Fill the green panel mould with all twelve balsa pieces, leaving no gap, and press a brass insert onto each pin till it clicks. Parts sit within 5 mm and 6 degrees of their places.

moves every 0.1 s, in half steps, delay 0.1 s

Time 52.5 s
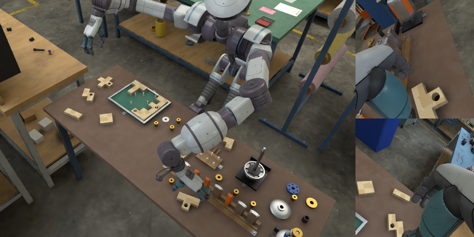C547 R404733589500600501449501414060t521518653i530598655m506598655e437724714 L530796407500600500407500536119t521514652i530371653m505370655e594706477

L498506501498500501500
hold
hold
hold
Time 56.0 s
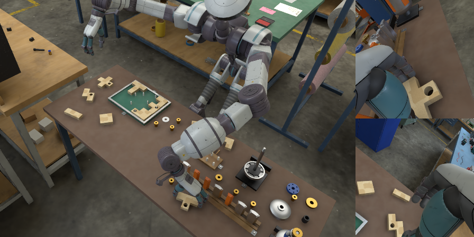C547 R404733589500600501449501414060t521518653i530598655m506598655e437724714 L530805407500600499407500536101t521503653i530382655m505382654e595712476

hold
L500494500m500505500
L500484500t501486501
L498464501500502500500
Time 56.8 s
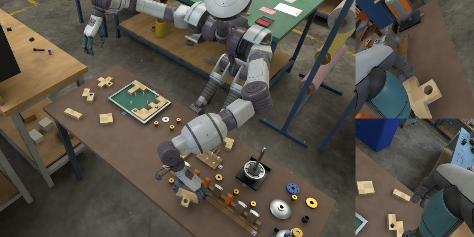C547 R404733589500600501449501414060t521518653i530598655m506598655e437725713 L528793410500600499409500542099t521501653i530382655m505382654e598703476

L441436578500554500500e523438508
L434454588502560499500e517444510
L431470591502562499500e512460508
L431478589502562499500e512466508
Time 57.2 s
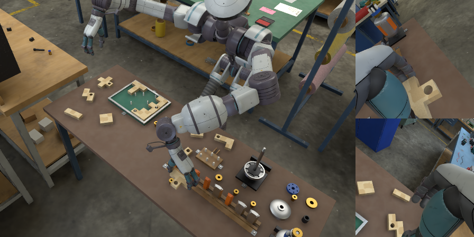C547 R404733589501600501449501414060t521518653i530598655m506598655e437725714 L516781426500600499432501573099t521501653i530382655m505382654e602692478

L433488590501562502500e509476505
L432490588501562502500e507478506
L433498590503562501500e500486504
L432502588503562501500e495490504
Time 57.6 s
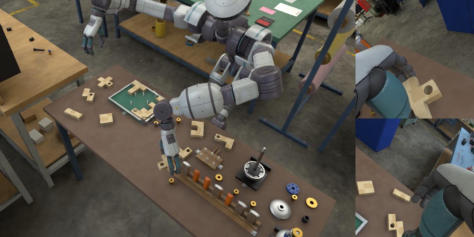C547 R404733589500600501449501414060t521518653i530598655m506598655e437725714 L502778444500600499469501595099t521501653i530382655m505382654e602687479

L431506589501564502500e494496502
L431512589501564502500e490500502
L431518591503562501500e486504502
L431522589503562501500e481510501
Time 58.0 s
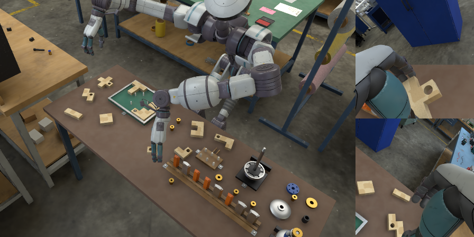C547 R404733589500600501449501414060t521518653i530598655m506598655e437724714 L488780462501600499513501599099t521501653i530382655m505382654e600686480

L432528588503562501500e478516500
L432534586501562502500e474520500
L432544588502562504500e468526500
L437558582503558503500e465536499
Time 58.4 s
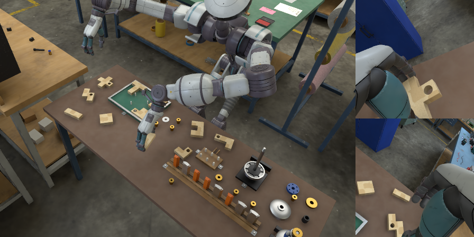C547 R404733589500600501449501414060t521518653i530598655m506598655e437724714 L475785480501600498553501585099t521501653i530382655m505382654e594689481

L446566570503548501500e465540499
L460568549503536501500e465544499
L475564528501522502500e479544496
L487554512e486534497
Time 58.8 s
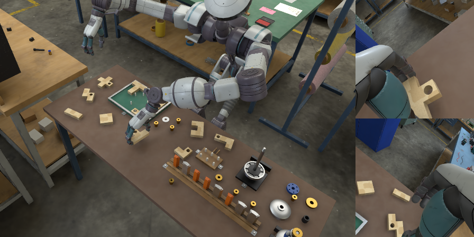C547 R404733589500600501449501414060t521518653i530598655m506598655e437724714 L465798493501600499577500564099t521501653i530382655m505382654e587697481

Re500502500 L497540503
L499520498501500502500
hold
hold
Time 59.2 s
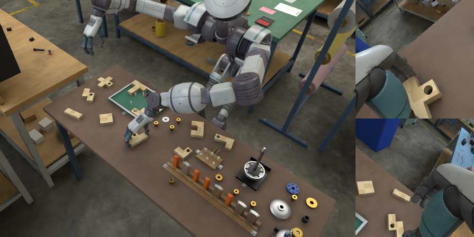C547 R404733589500600501449501414060t521518653i530598655m506598655e437725714 L464804493500600499578501562099t521501653i530382655m505382654e585700481

hold
hold
Lt501489501i500507501m500504500
L500502500t500496500i500502500m500501500
Lt500501500i500499500m500499500
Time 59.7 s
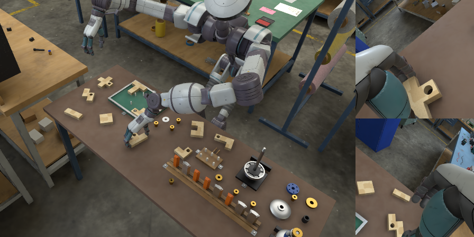C547 R404733589500600501449501414060t521518653i530598655m506598655e437725714 L464805493500600499578501562100t521502653i530382655m505381654e586700480

hold
Li500499500m500499500
Lt500500501m500499500
Lt500502500i500497500m500497500
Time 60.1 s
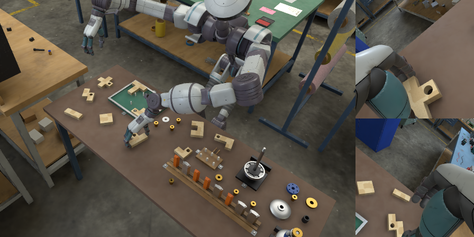C547 R404733589500600501449501414060t521518653i530598655m506598655e437725714 L464805493500600499578501562103t521503653i530380655m505380654e586700480

Lt500507500i500493500m500494500
Lt500509498i500491499m500491500
Lt500508498
Lt500504499
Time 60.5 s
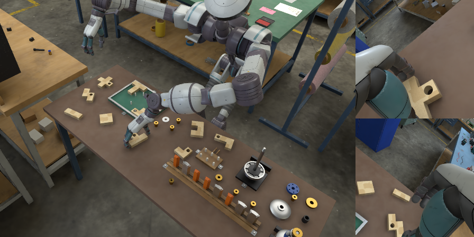C547 R404733589500600501449501414060t521518653i530598655m506598655e437725714 L464805493500600499578501562119t521512652i530371654m505371654e586700480

hold
hold
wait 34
L500490500
L500478500
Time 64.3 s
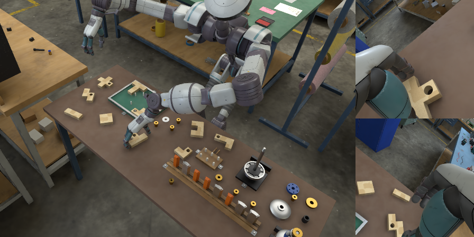C547 R404733589500600501449501414060t521518653i530598655m506598655e437725714 L464804493500600499578501562119t521514652i530370654m505370654e586700480

L497454499500494500500
L497440499500486500500
L496438495500470500500e488464513
L495452493500454500500e471470518
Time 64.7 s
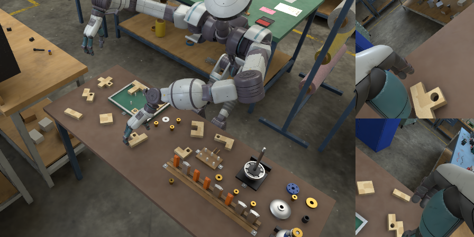C547 R404733589500600501449501414060t521518653i530598655m506598655e437725714 L464794493499600499572501570119t521514652i530370654m505370654e586695482

L491466493499444498500e452480524
L491478493499440498500e444484527
L491490493499438498500e439492530
L490492491499438498500e439498530
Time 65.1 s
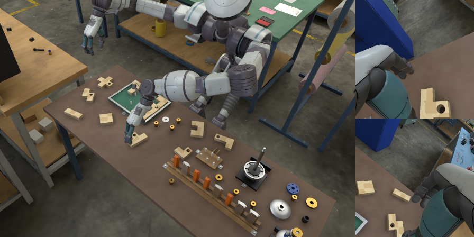C547 R404733589500600501449501414060t521518653i530598655m506598655e437725714 L462788491499600500538500592119t521514652i530370654m505370654e577691486

L491498493499438498500e437506530
L490502491499438498500e439512530
L491506493497440499500e439518530
L490508491497440499500e438520532
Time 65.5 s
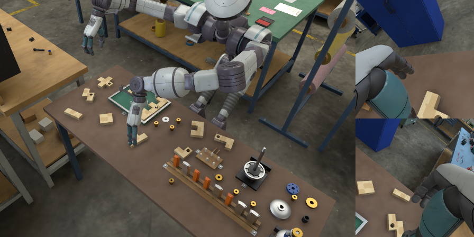C547 R404733589500600501449501414060t521518653i530598655m506598655e437725714 L461788490499600500497500600119t521514652i530370654m505370654e565694492

L493512492499440498500e438526532
L493516492499440498500e443532530
L493516492499446498500e450532527
L491520493500452500500
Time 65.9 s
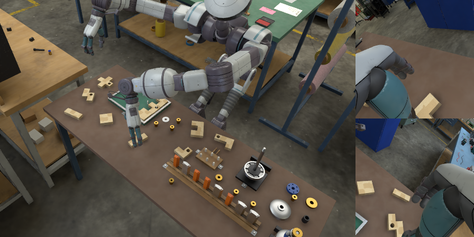C547 R404733589500600501449501414060t521518653i530598655m506598655e437725714 L459791488500600500458500591119t521514652i530370654m505370654e555699497

L493524494500462500500
L497526497499470498500
L497522499499482498500
L497518499500490500500
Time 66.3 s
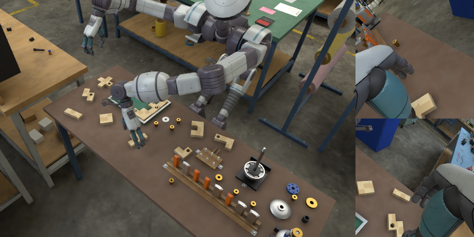C547 R404733589500600501449501414060t521518653i530598655m506598655e437724714 L458796488500600500439500579119t521514652i530370654m505370654e549706500

L499512498
hold
hold
hold
hold
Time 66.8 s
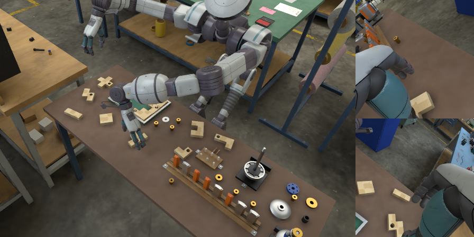C547 R404733589500600501449501414060t521518653i530598655m506598655e437724714 L458797487500600500438500578119t521514652i530370654m505370654e549707500

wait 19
L500512500t500494501i500502500m500502500
L500524500t500490501i500505501m500506500
L500534500i500505501e496516502
L500532500t500494500i500507500m500506500e493514503
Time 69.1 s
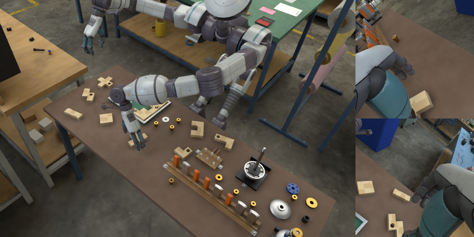C547 R404733589500600501449501414060t521518653i530598655m506598655e437724714 L458801487500600500438500578109t521505653i530375654m505375654e548709500

L500526500498500501500t500494500m500506500e496512502
L501518502t500493500i500504500m500506500e496508502
Lt500493500i500505500m500506500
Lt500493500i500506500m500506500
